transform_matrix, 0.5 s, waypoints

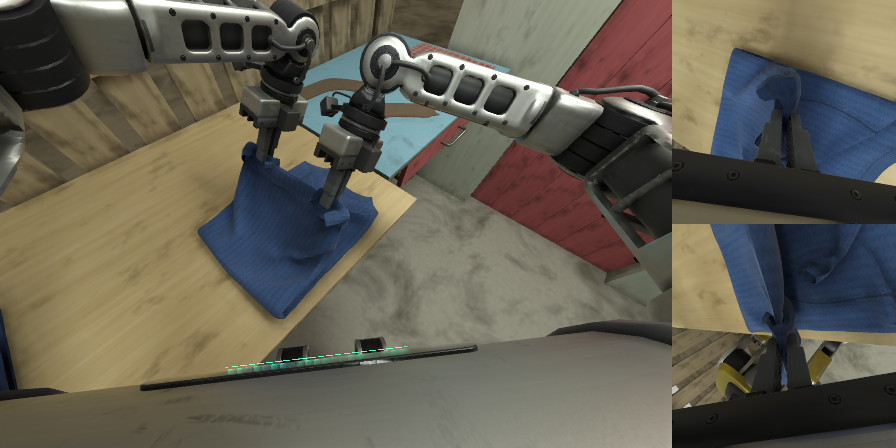R 361 -20 949, -35 40 -84, 55 -64 -53, 7. L 494 102 950, -16 42 -89, 65 -64 -41, 7. Base. Head -6 57. Camera 109 -7 1261, 54 -5 -84, -10 -99 0
right matrix: 0.754 0.555 -0.352 0.361 0.657 -0.637 0.403 -0.020 -0.001 -0.535 -0.845 0.949; gripper: 0.007
left matrix: 0.743 0.651 -0.158 0.494 0.647 -0.636 0.420 0.102 0.173 -0.414 -0.894 0.950; gripper: 0.007
base: 0.000 0.000 0.000
head: -0.100 1.000

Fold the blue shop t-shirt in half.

right matrix: 0.753 0.540 -0.375 0.368 0.658 -0.619 0.429 -0.030 0.000 -0.570 -0.822 0.934; gripper: 0.006
left matrix: 0.738 0.661 -0.136 0.503 0.644 -0.629 0.435 0.091 0.202 -0.408 -0.890 0.935; gripper: 0.006
head: -0.100 0.998
